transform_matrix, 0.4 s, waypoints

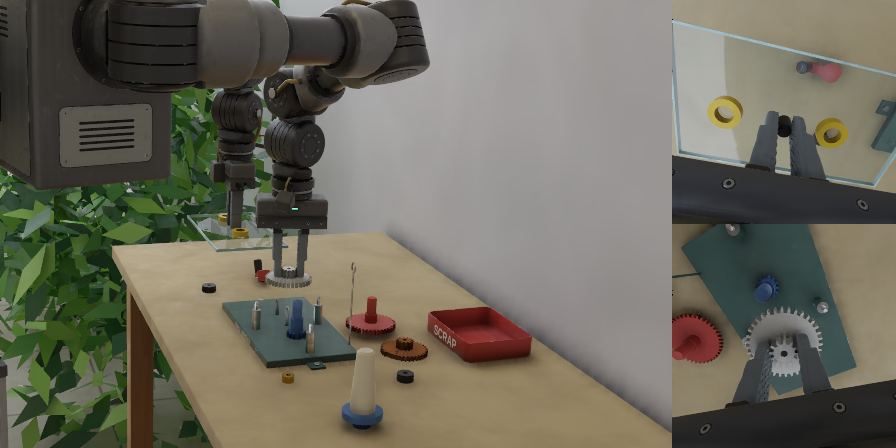R 434 13 110, -1 0 -100, -89 45 1, 25. L 499 312 109, 0 0 -100, -25 -97 0, 13. Base. Camera -437 -1348 627, 56 79 -26, 82 -56 5
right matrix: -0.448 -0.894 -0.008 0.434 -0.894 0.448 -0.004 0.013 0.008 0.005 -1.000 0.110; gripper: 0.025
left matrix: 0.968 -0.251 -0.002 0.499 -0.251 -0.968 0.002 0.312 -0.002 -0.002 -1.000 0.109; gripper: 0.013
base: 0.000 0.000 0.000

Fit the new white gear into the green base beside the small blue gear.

right matrix: -0.447 -0.895 -0.004 0.434 -0.895 0.447 -0.003 0.012 0.004 0.002 -1.000 0.079; gripper: 0.000
left matrix: 0.968 -0.250 0.000 0.499 -0.250 -0.968 0.000 0.313 0.000 0.000 -1.000 0.109; gripper: 0.000
